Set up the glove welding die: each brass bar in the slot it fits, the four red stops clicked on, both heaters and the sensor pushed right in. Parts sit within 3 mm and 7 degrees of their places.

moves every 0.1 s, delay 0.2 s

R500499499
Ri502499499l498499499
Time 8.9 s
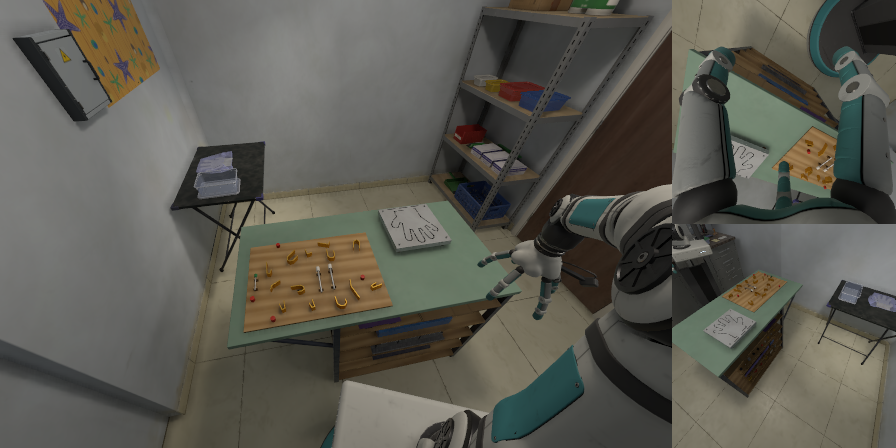C544 R621644343500600500402500519158t500410647i585472647m553573647r447573647l415472647e567534271 E511544

Ri510497495l490497495
Ri519494489l481494489
Ri518494489l482494489
Ri516495489l484495489
Ri512496491l488496491
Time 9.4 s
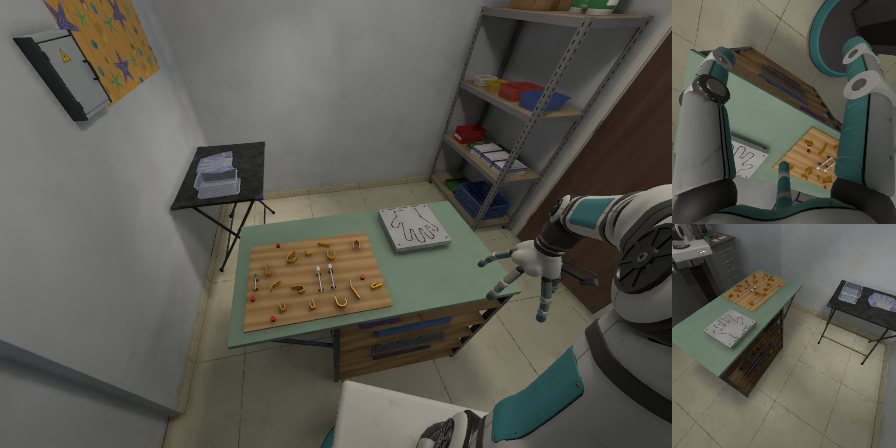C544 R621644343500600500402500519158t500410647i597468641m553573647r447573647l403468641e567534271 E511544

Ri507498494l493498494
Ri504499496l496499496
hold
R500498499t500504500m498497500r502497500
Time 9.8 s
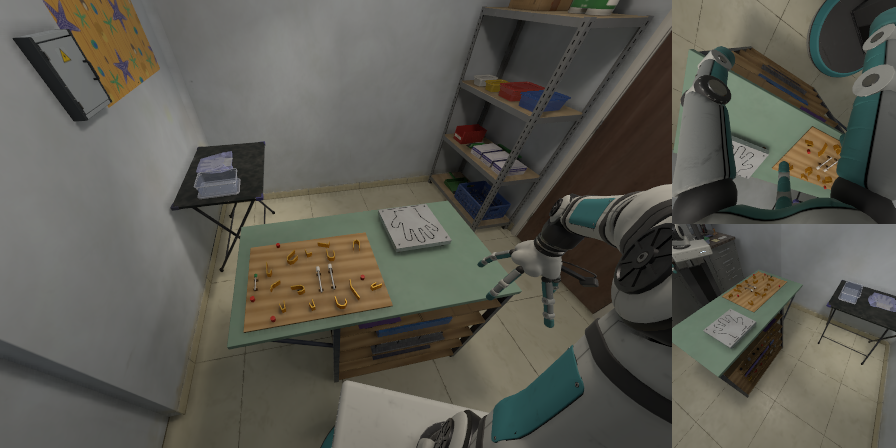C544 R621644343500600500402500519158t500410647i611464631m553573647r447573647l389464631e567534271 E511544

R500496499t500507500m496494500r504494500
Rt500510500m494492500r506492500
Rt500510500m494492500r506492500
Rt500509500m494491500r506491500
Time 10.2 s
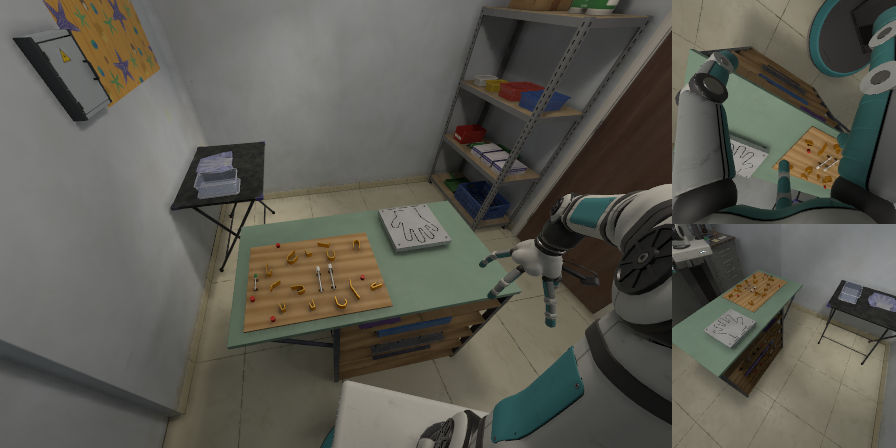C544 R621643343500600500402500519153t500415647i612464629m550568647r450568647l388464629e567534271 E511544

Rt500507500m494491500r506491500
Rt500505500m494491500r506491500
Rt500505500m493491500r507491500
R500499498t500506500m493491500r507491500
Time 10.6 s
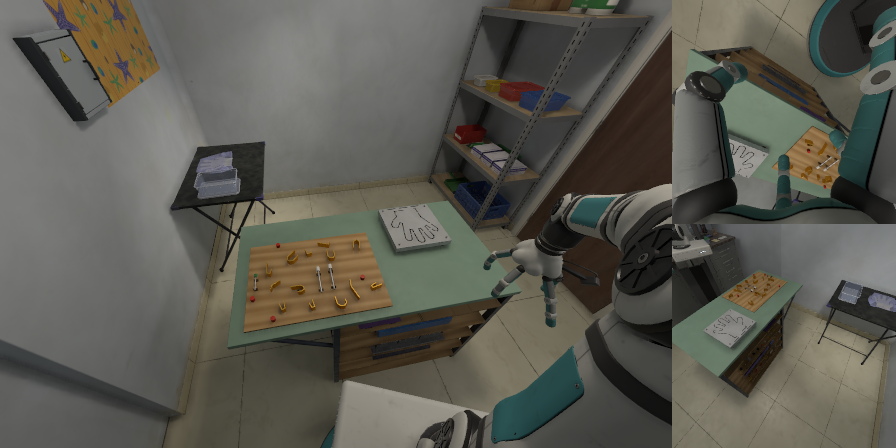C544 R621643343500600500402500519128t500427647i612464629m542558647r458558647l388464629e567534271 E511544

R500498498t500507500m493491500r507491500
R500498498t500508500m493491500r507491500
Rt500508500m493491500r507491500
Rt500509500m493491500r507491500
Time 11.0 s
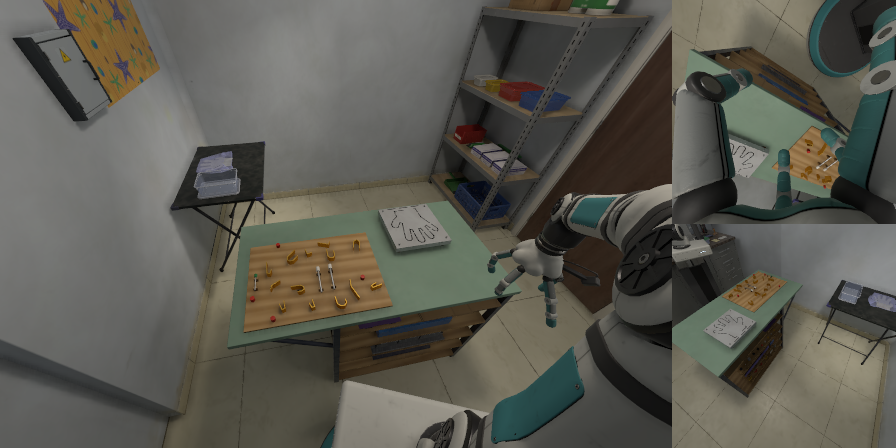C544 R621643343500600500402500519106t500434647i612464629m534547647r466547647l388464629e566534271 E511544

Rt500509500m493490500r507490500
Rt500508500m493490500r507490500
Rt500509500m493490500r507490500
Rt500510500m493490500r507490500
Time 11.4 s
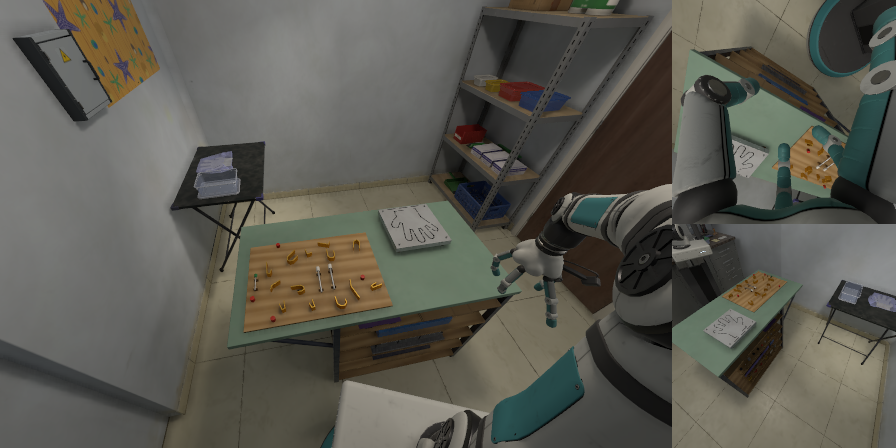C544 R621643343500600500402500519081t500445647i612464629m526537647r474537647l388464629e566534271 E511544

Rt500511500m493490500r507490500
Rt500511499m493490499r507490499
Rt500511499m496495499r504495499 B502499502
Rt500511500m496495500r504495500 B508497509
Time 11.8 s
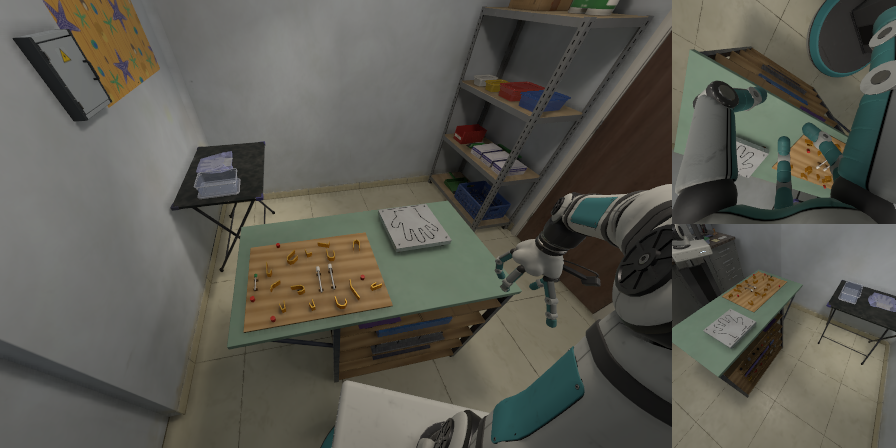C544 R621643343500600500402500519055t500457647i612464629m518525647r482525647l388464629e566534271 E511544

Rt500512500m497496500r503496500 B518493521
Rt500511500 B528489533
Rt500502499m498498499r502498499 B537486542
Rt500507496i499500501m495493496r505493496l501500501 B543484549
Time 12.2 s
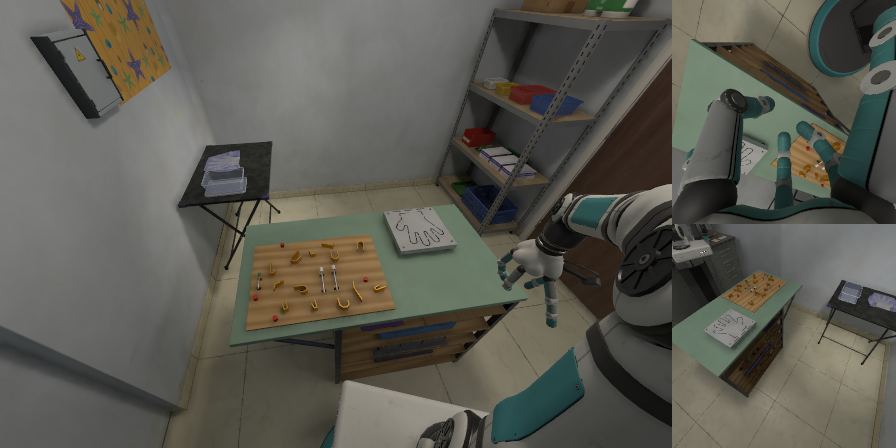C543 R622642343500600500402500519035t500470647i612464629m514519647r486519647l388464629e567534270 E511544

Rt500502500i501500500m500499500r500499500l499500500 B546483554
Rm501501501r499501501 B547483556
Rt500500502m502503502 B546484554
Rt500501500i499500501m499500500r500499500l501500501 B542485549
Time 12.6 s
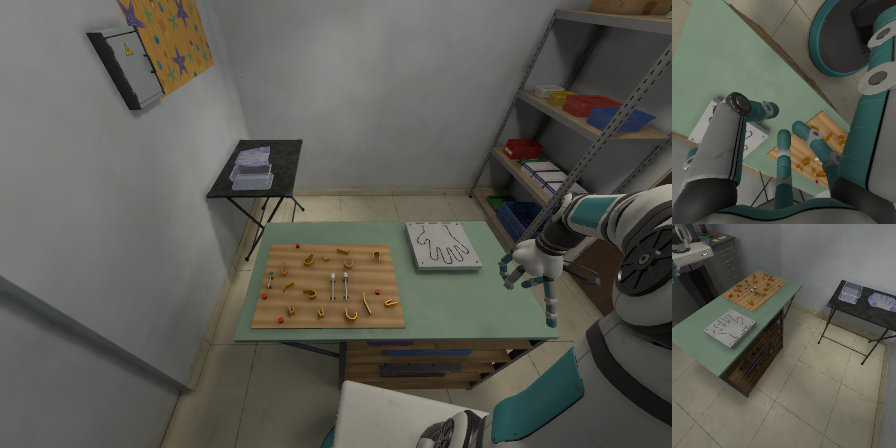C544 R621643343500600500402500519025t500476645i613463629m511515645r489515645l387463629e565534268 E511544

Rt500507497i497501503m496494497r504494497l503501503 B536487541
Rt500502500i499500500m501500500r500501500l501500500 B527490532
Rt500500501m502502501 B517493520
Rr498504502 B507497508
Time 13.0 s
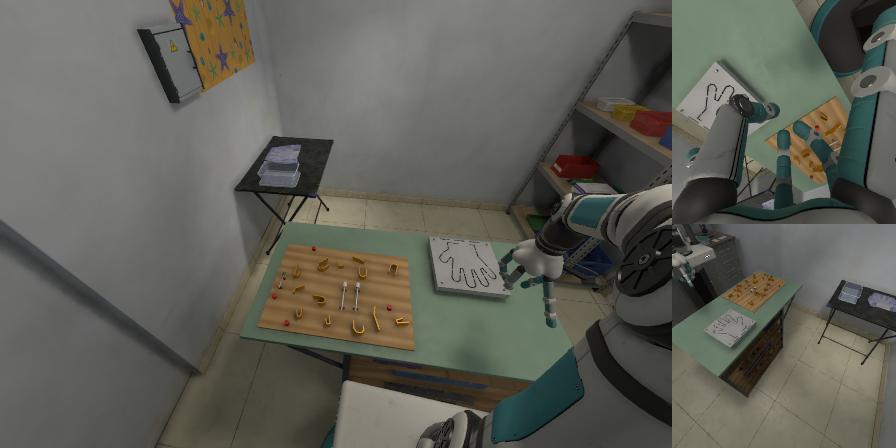C544 R621643343500600499402500519022t500479645i612464630m511515645r489514645l388464630e565534268 E511544

Ri504499496m501502501l496499496
Ri504499496l496499496
hold
hold
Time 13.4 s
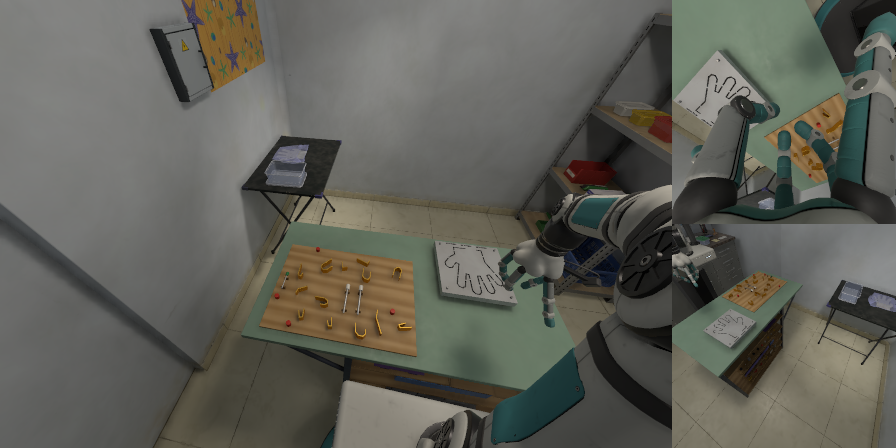C544 R621642343500600500402500519028t500478646i609465632m513518647r487518647l391465632e566534270 E511544

hold
hold
hold
R497499499
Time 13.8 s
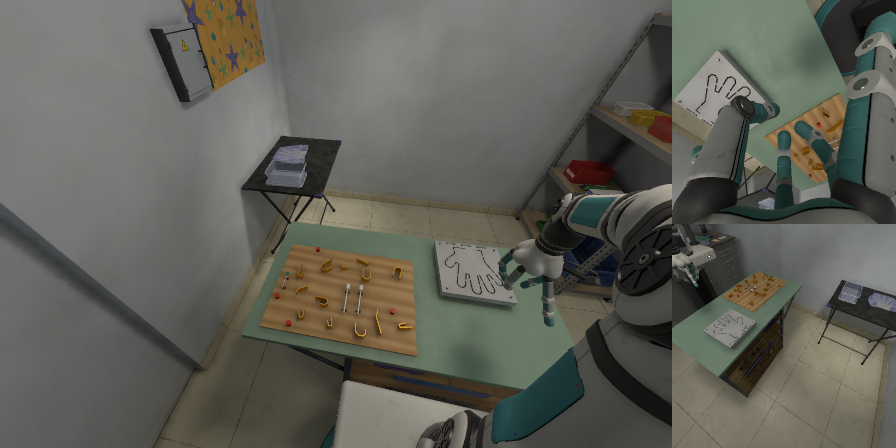C544 R621643343500600500402500519028t500478646i609465632m513518647r487518647l391465632e566534271 E511544

R491499499500501500500
R477499500500502500500
R463499501500503500500
R449500502500504500500
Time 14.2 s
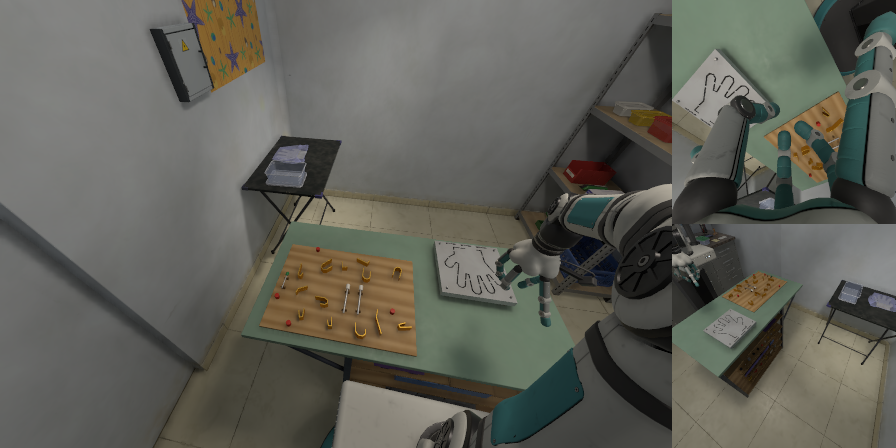C544 R618643343500600500402500520028t500478646i609465632m513518647r487518647l391465632e565534270 E511544

R439501503500505500500
R435506503500506500500
R434512502500506501500
R435518502501505501500
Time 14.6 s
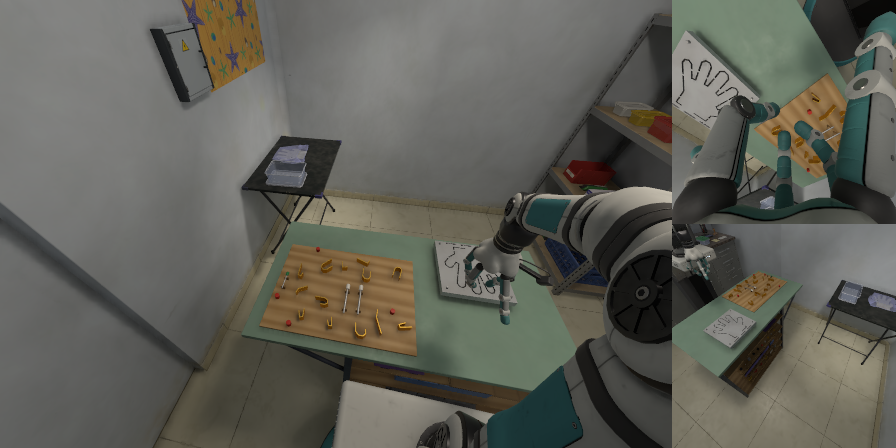C544 R595643345501600499404501527028t500478646i609465632m513518647r487518647l391465632e558532265 E511544

R435522503501505501500
R434524503500505501500
R435525504500506501500
R435525504501506502500
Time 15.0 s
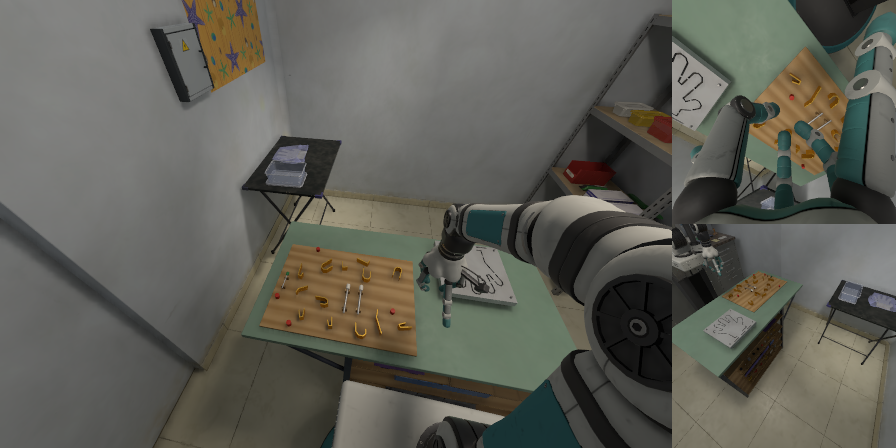C544 R565652346501600500406501535028t500478646i609465632m513518647r487518647l391465632e554531263 E511544

R434524503501505502500
R435524502500505501500
R435524503500506501500
R434524504500506502500
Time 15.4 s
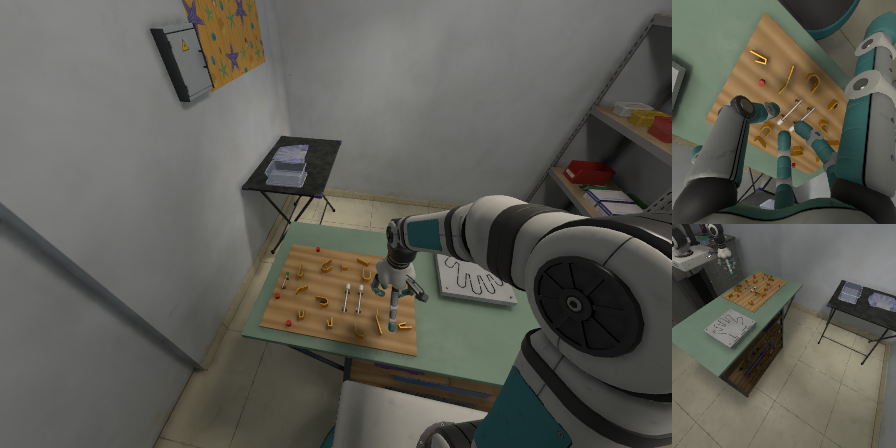C544 R536663348501600500410501543028t500478646i609465632m513518647r487518647l391465632e549532271 E511544

R434525503501505502500
R435525503501505501500
R435524503500506501500
R436524503500506501500
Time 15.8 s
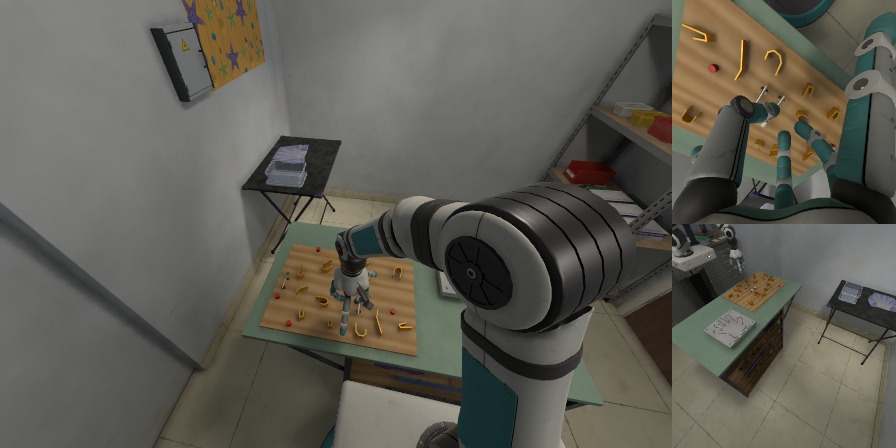C544 R507674349501600500414501550028t500478646i609465632m513518647r487518647l391465632e538537283 E511544

R438524503500505501500
R442524503501504502500
R448524503501504502500
R458524502500504501500
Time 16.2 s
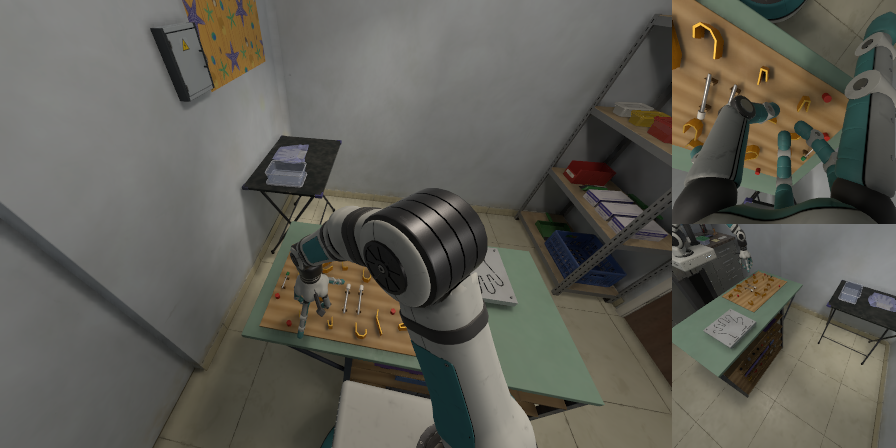C544 R479685350501600499418502558028t500478646i609465632m513518647r487518647l391465632e522547293 E511544

R467524502500503501500
R476523501501502501500
R484520500
R492514500
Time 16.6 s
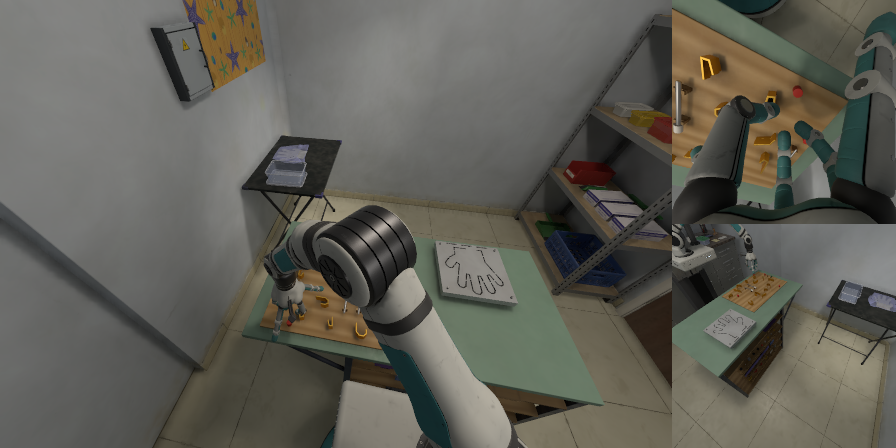C544 R461696351501600500421501562028t500478646i609465632m513518647r487518647l391465632e509558299 E511544

R498507500500500501500
R500502499
hold
hold
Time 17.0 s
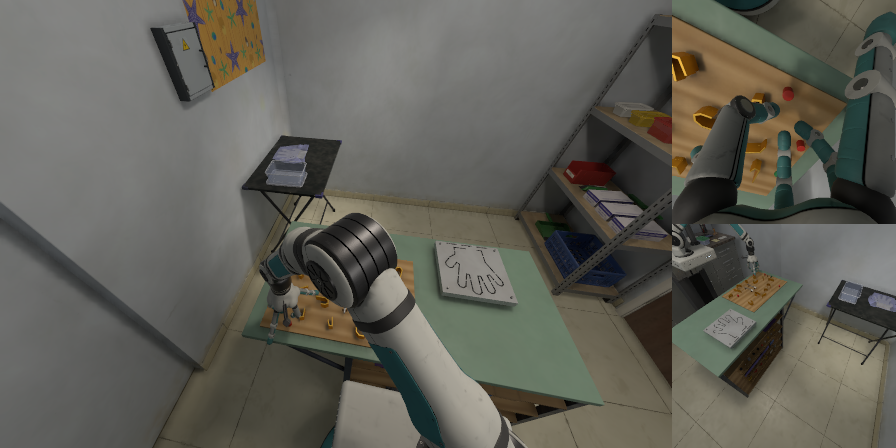C544 R458702352500600500422501562028t500478646i609465632m513518647r487518647l391465632e505563301 E511544

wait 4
R501498500
hold
hold
hold
R501501496
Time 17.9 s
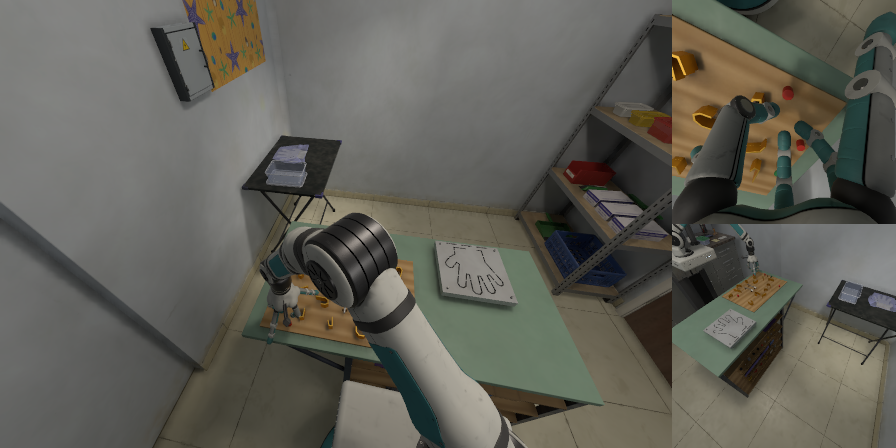C544 R458701352500600500422500562028t500478646i609465632m513518647r487518647l391465632e505563301 E511544

R500504493
R500510490
R500517489
R500522492
R501522496
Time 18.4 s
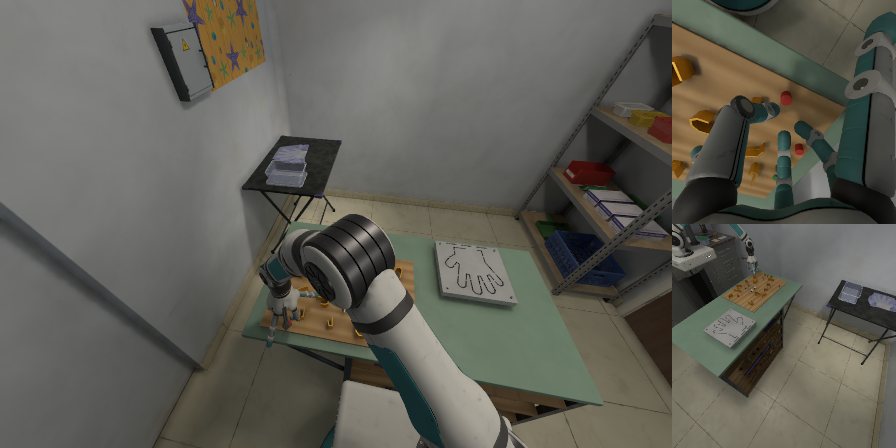C544 R458704350500600500422500562028t500478646i609465632m513518647r487518647l391465632e504564301 E511544

R501515499
R501508499t500501500m499498500r501498500
R501503499t500505500m497496500r503495500
R500501499m497496500
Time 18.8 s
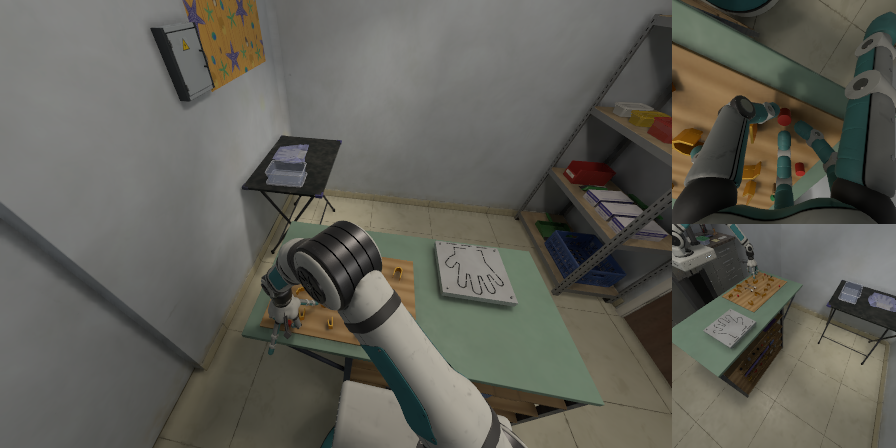C544 R458713348500600500422500562028t500478646i609465632m513518647r487518647l391465632e501569303 E511544

Rt500505500m497496500r503495500
Rt500505500m497495500r504495500
Rt500505500m497495500r504495500
Rt500500499m499499499r504495499
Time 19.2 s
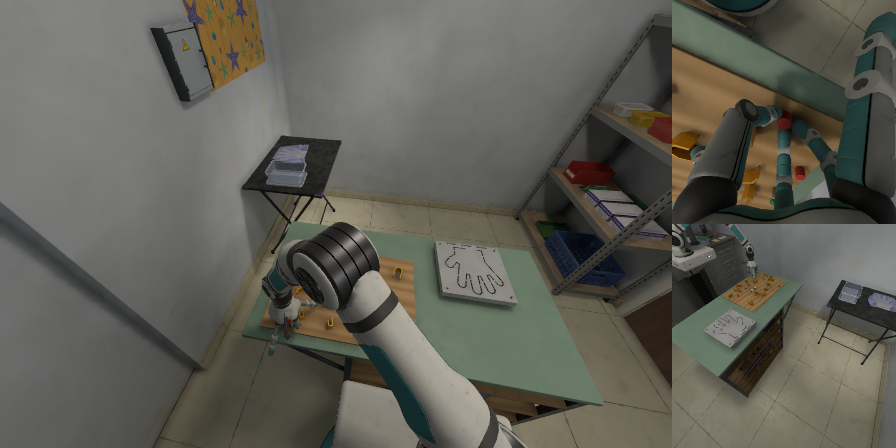C544 R458714348500600500422500562018t500483647i609465632m510514647r490514647l391465632e501570304 E511544

R501499499t500505497i503499497m496495497r503495497l497499497
Rt500516490i501499499m491488491r508488491l499499499
Rt500521488i497501502m489485490r510486489l503501502
R501495499i495501504m490486490l505501504
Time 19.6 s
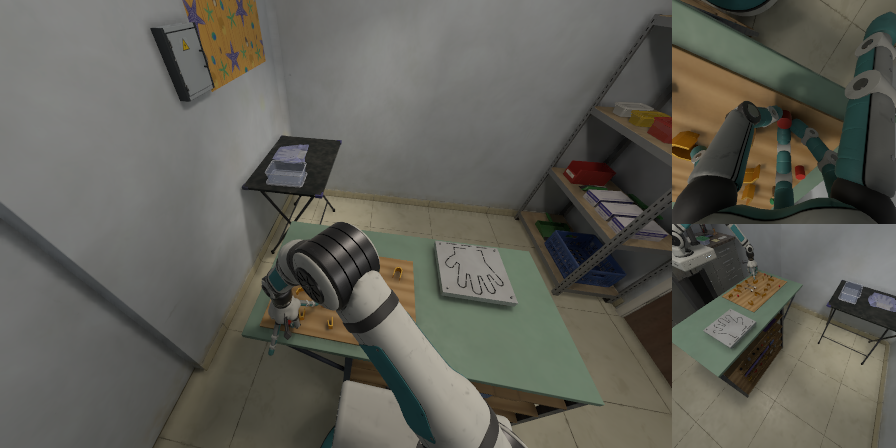C544 R458714348500600500422500562014t500483647i609465632m509512647r492510648l391465632e501570304 E511544

R501489499t500518489i494502505l506502505
R501480499i496501503m490485489l504501503
R503473501
R508475508i498501501l502501501
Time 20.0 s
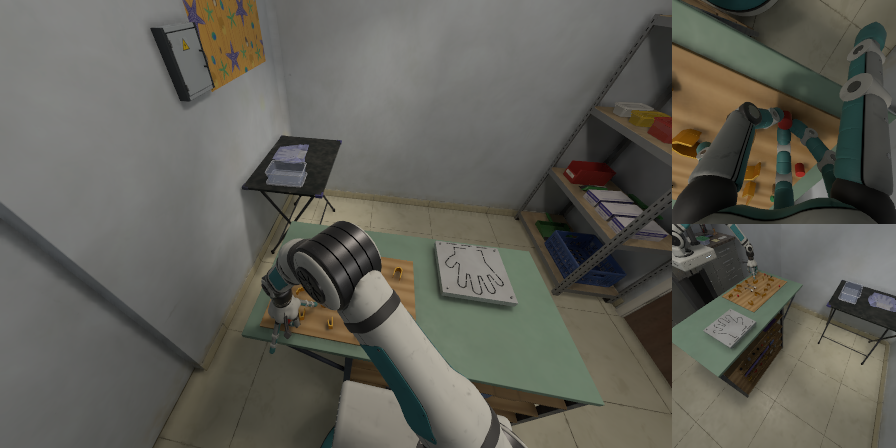C544 R458712348500600500422500562011t500486646i603467638m509512647r493510647l397466638e501568303 E511544

R515483516
R524492527500501500500i498501502l503501502
R531497536i495501503l505501503
R535499540
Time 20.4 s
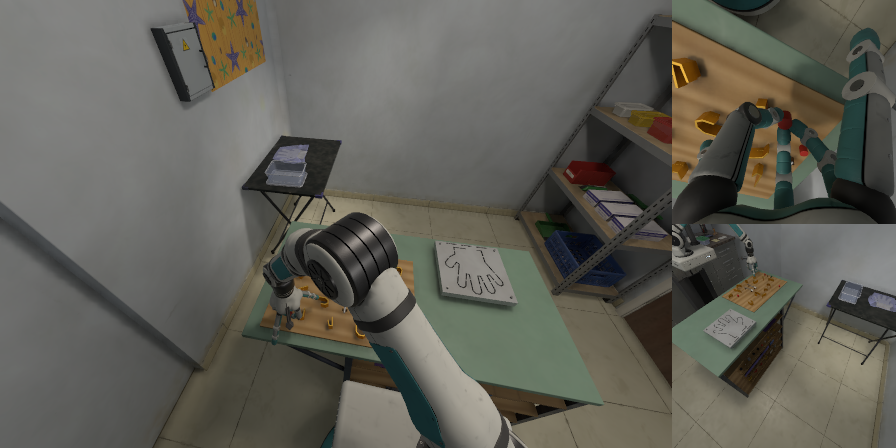C544 R461703352500600500422500562011t500486646i600468640m508512647r493510647l400468640e506563302 E511544

R534499540i497501501
R531499535i498501501l502501501
R526499529i498501501l502501501
R520499522i496501502l502501501
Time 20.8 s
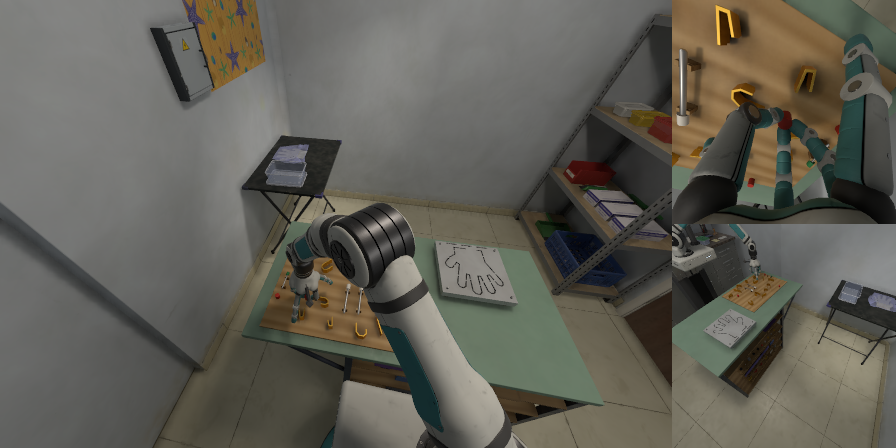C544 R475702369500600500422500563011t500486646i595469643m508512647r493510647l404469642e514565310 E511544

R515501516l502501501
R510505510r510487490l502501501
R505511505i497501501l502501501
R503516501
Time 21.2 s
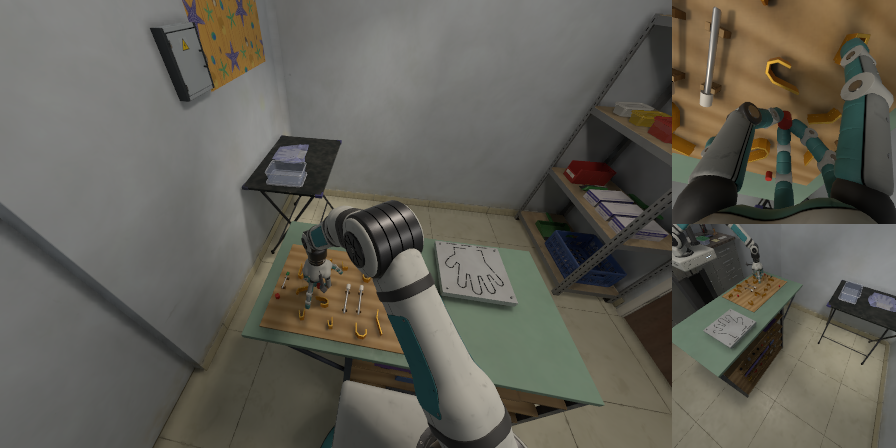C544 R484703380500600500422500563011t500486646i592470644m508512647r493510647l407470643e518568315 E511544

R501517500
R501512499m491485489l502500501
R500506499
hold
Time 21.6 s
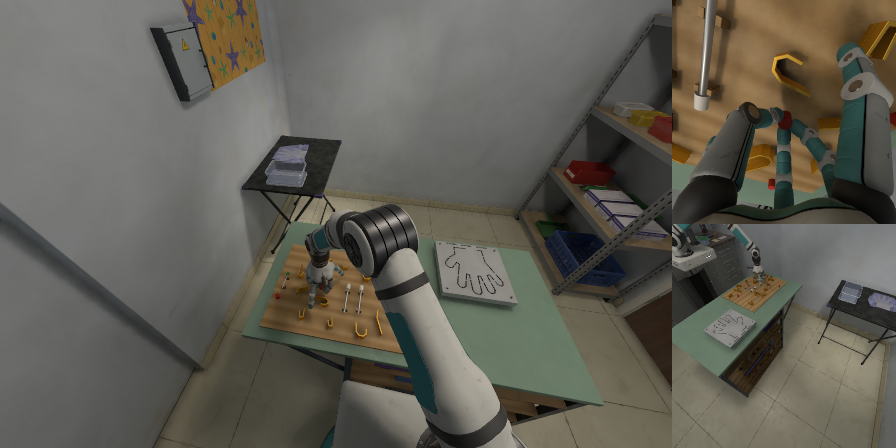C544 R485710381500600500422500563011t500486646i589471645m509512647r493510647l408470644e518573318 E511544

hold
hold
R501500498
R501502498
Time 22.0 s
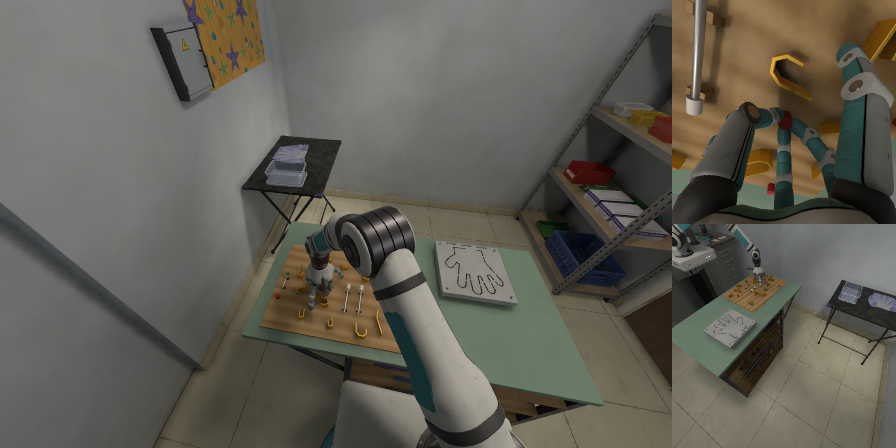C544 R485711382500600500422500563011t500486646i589471645m509511646r493510647l410470645e517574319 E511544

R501504499
R501505500
R501505499
R501504499
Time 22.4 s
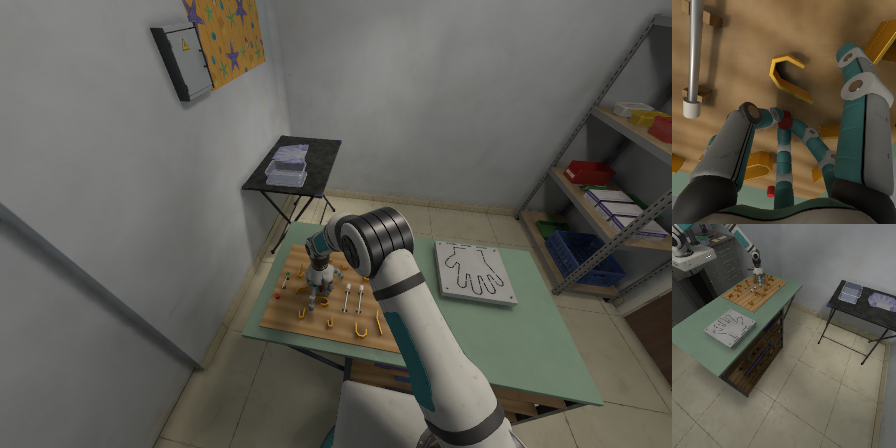C544 R485713381500600500422500563011t500486646i589471645m509511646r493510647l410470645e517575319 E511544

R501504499
Rt501518488m490484489
R501499499t501521486m488482487r510485488
Rt501523485r511484487
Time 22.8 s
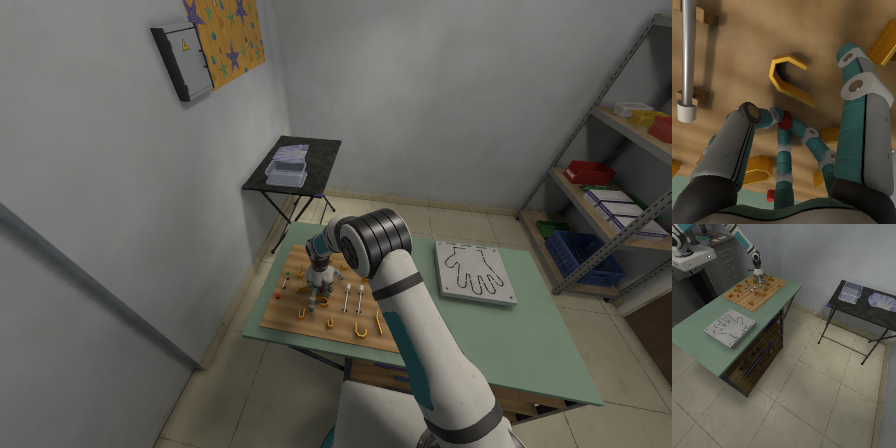C544 R485715382500600500422500563011t500486646i589471645m509511646r493510646l410470645e517577320 E511544

Rt501522485
Rt501522485
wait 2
R500498498t501516490m491487491r508488492
Rt500505498m497496498r502496498
Rt500499500m500501500r500501500
hold
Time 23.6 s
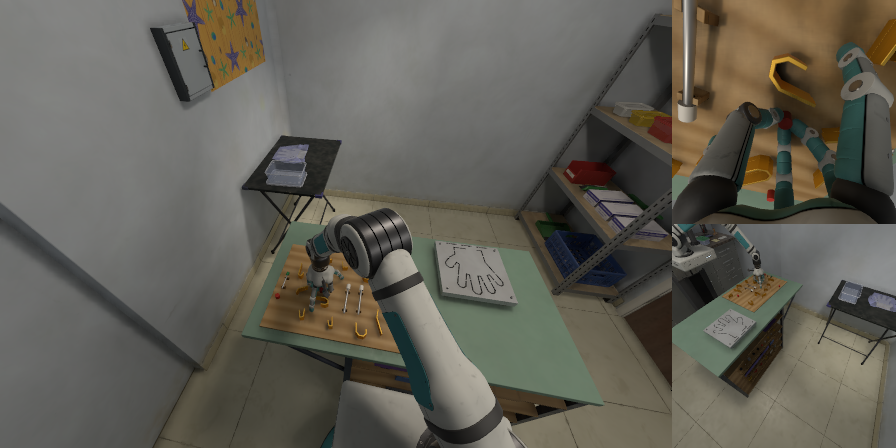C544 R485715381500600500422500563011t500486646i589471645m509511646r494510646l410470645e517576320 E511544

Rt500500499m501500499r500500499
R501498499t500500499m501500499r500500499
R501494499t500497499m502502499r498502499
R501489500500499500500t500496500m503504500r497504500
